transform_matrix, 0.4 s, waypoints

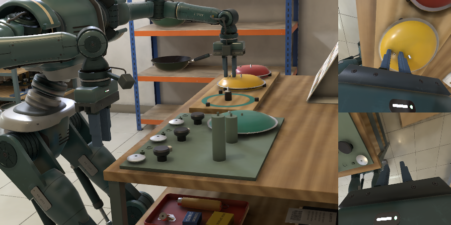R 351 -399 114, 1 -1 -100, -1 -100 1, 29. L 408 501 66, 1 0 -100, 100 0 1, 20. Base. Camera 872 -1310 461, -35 89 -28, 93 35 -6
right matrix: 1.000 -0.007 0.006 0.351 -0.007 -1.000 -0.006 -0.399 0.006 0.006 -1.000 0.114; gripper: 0.029
left matrix: -0.004 1.000 0.008 0.408 1.000 0.004 -0.001 0.501 -0.001 0.008 -1.000 0.066; gripper: 0.020
base: 0.000 0.000 0.000

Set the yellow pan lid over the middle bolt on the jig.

left matrix: -0.004 1.000 0.005 0.409 1.000 0.004 -0.001 0.498 -0.001 0.005 -1.000 0.075
